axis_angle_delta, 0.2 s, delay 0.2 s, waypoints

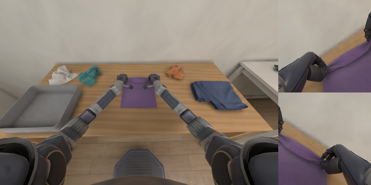R 714 -102 834, 53 15 -83, 84 3 54, 0, tips 19 46 122, 25 60 126, 3 57 125, -12 52 122, -27 54 109. L 714 112 833, 53 -14 -84, -84 4 -54, 0, tips 17 -45 122, 18 -62 126, 3 -56 125, -12 -51 122, -27 -53 109. Base. Head 0 52. Camera 110 0 1427, 62 0 -79, 0 -100 0

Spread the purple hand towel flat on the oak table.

right position: -0.5 -0.1 -0.2; thumb: 0.1 2.8 -1.6; index: -0.5 -2.3 -1.0; middle: 0.1 -0.9 -0.4; ring: 0.0 0.1 0.0; little: 0.0 0.0 0.0
left position: -0.5 0.0 -0.2; thumb: 0.3 -2.7 -1.6; index: 0.2 2.5 -1.1; middle: 0.1 0.9 -0.5; little: 0.0 -0.1 0.0
base: 0.0 -0.1 0.0
head: 0.1 0.0
